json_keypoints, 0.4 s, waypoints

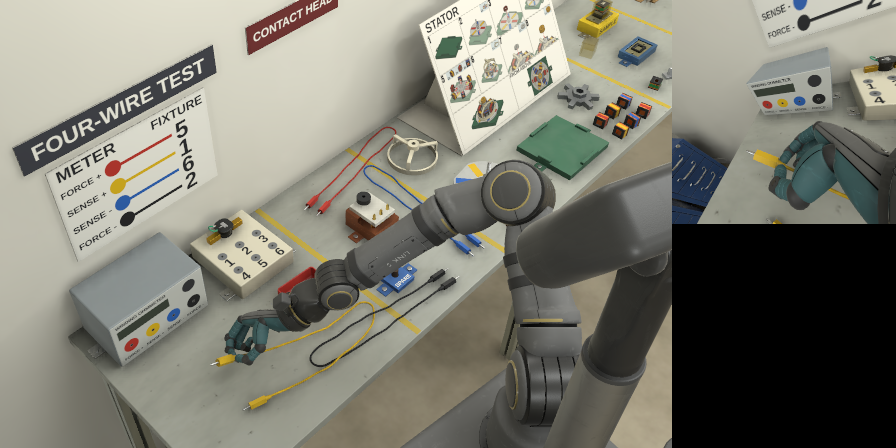R 452 272 66, -25 82 -52, 94 8 -33, 0, tips 14 31 90, 16 46 91, 5 37 57. Base. Camera -212 568 1130, 55 -42 -72, -61 -79 -1
{"arm": {"points": [482.4, 173.4, 127.8, 442.8, 270.8, 69.2, 461.6, 272.5, 62.7], "thumb": [14.3, 30.6, 90.0], "index": [15.7, 46.0, 91.2], "middle": [5.3, 36.9, 56.8]}, "base": [0.0, 0.0, 0.000]}

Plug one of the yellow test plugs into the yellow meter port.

{"arm": {"points": [522.0, 186.6, 89.8, 471.0, 291.8, 60.7, 484.4, 292.2, 45.8], "thumb": [15.3, 34.6, 89.1], "index": [16.7, 42.0, 90.2], "middle": [5.3, 36.9, 54.7]}}
